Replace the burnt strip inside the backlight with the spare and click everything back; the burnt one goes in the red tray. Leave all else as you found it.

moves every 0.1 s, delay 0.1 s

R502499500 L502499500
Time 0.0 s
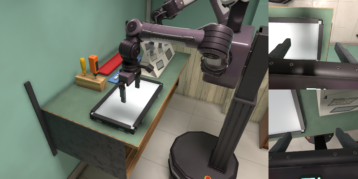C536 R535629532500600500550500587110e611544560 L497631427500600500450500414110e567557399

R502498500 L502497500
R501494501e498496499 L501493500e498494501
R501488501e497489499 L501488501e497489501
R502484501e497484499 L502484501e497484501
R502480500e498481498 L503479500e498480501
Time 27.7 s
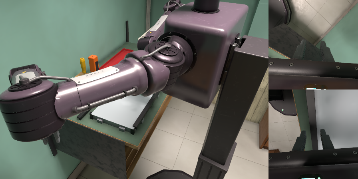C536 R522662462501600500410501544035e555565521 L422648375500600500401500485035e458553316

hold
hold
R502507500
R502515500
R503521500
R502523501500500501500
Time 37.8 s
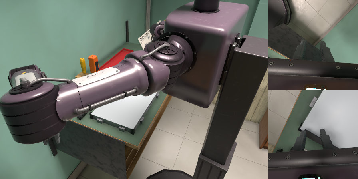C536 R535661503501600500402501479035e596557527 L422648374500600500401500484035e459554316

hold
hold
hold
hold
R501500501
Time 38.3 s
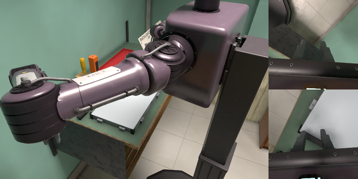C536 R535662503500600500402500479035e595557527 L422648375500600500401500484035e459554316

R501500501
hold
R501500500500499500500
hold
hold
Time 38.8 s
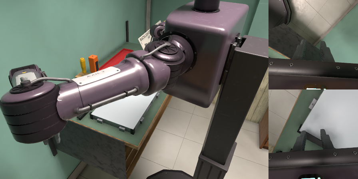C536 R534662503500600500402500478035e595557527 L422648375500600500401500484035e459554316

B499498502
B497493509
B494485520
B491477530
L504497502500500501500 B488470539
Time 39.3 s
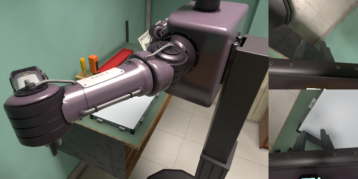C536 R533662503501600500403501475035e594557529 L425648372501600500402501481035e464554314

B485463548
B483457556
B482452563
L501500500 B480447569
B479444573
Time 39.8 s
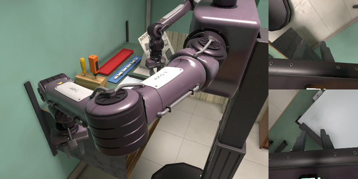C536 R532662509500600500410500457035e586557546 L452648359500600500407500463035e501554310

B479442575
B479441577
B479441577
B479441576
B479443574
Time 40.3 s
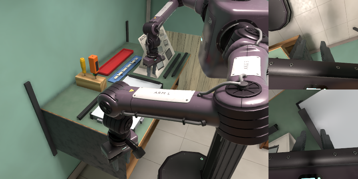C536 R528662516500600500426500433035e568557567 L494648349500600500422500437035e555554317

B480447570
B482451565
B483456558
B485461551
B487468542
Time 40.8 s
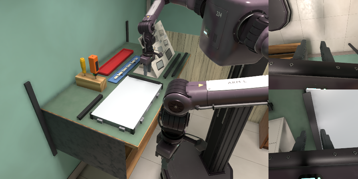C536 R522662522500600500446500416035e547557581 L533648352500600500441500419035e600554336

B490475533
B493482523
B496490513
hold
hold
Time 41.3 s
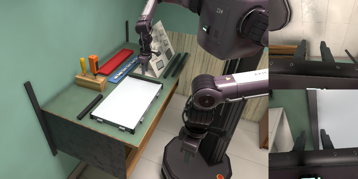C536 R518662524500600500456500410035e537557585 L549648356500600500451500413035e618554348

hold
hold
hold
hold
hold
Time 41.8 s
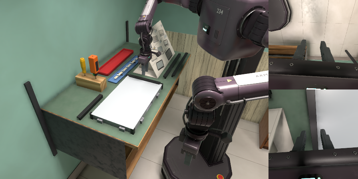C536 R519662523500600500456500410035e538557585 L549648355500600500451500413035e618554348

hold
hold
R501499500
R501502500
R499508500
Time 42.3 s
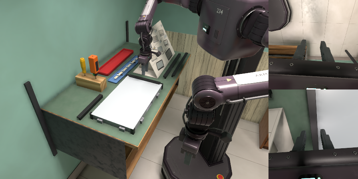C536 R518662523500600500456500410035e538557585 L549648355500600500451500413035e618554348

R498516501
R499521501
R501522500
R501518500
R501512501
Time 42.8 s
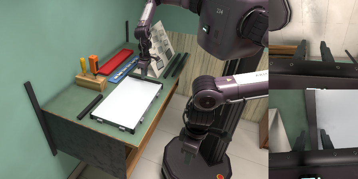C536 R518671523501600501456501410035e535561582 L549648356500600500451500413035e618554348

R501506501
hold
hold
R501499501500500500465
hold
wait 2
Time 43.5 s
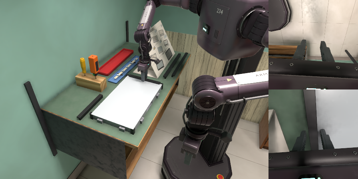C536 R518674523500600501456501410035e534562582 L549648356500600500451500413035e618554348

hold
hold
hold
hold
R501492500
R502484501
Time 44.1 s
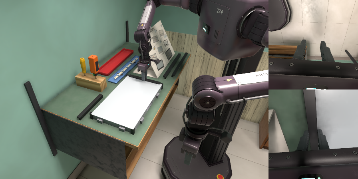C536 R518674523500600501456501410021e534562582 L549648356500600500451500413035e618554348

R504477501
R509475503
R519480505
R528489507
R531498508e512499512
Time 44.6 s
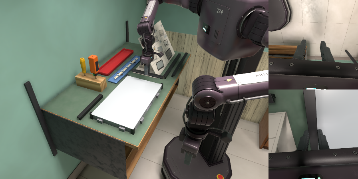C536 R522664524500600500456500410021e539559587 L549648356500600500451500413035e618554348

R530505508e510501508
R524514506
R517522505
R509527503e498513499
R504529501e494513496
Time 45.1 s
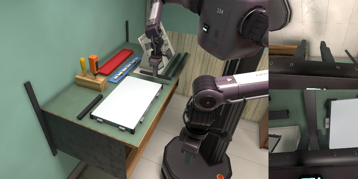C536 R536670528500600501456501410021e544561590 L549648356500600500451500413035e618554348

R502523500e493510494
R500515500e494506495
R501507501e496502496
R501502501
hold
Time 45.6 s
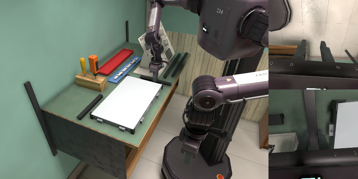C536 R537679528500600501456501410021e541566588 L549648356500600500451500413035e618554348

hold
R501500501500500500514
hold
hold
hold
hold
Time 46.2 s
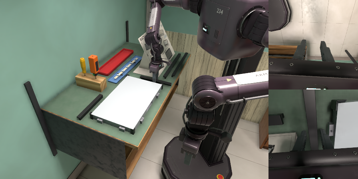C536 R537680528500600501456501410034e541566588 L549648356500600500451500413035e618554348

hold
hold
R501489500499500501491 L500500506501502502481
R501476500 L498501511502505504500
R500462500500501500500 L497502517502508506500
R500454500500503500500 L496504522503510508500
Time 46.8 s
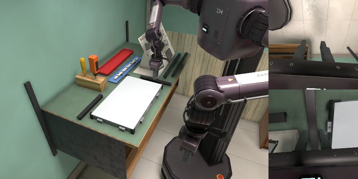C536 R537672528500600500456500410026e544564590 L548648359496600502446499416031e619554348

R498458499500506500500 L495505525503511509500
R497467497501508500500 L494504526503511510500
R496477496501509499500 L493504527503511511500
R495485496500511499500 L493504526502512511500
R494491495500514500500 L494504526502512511500
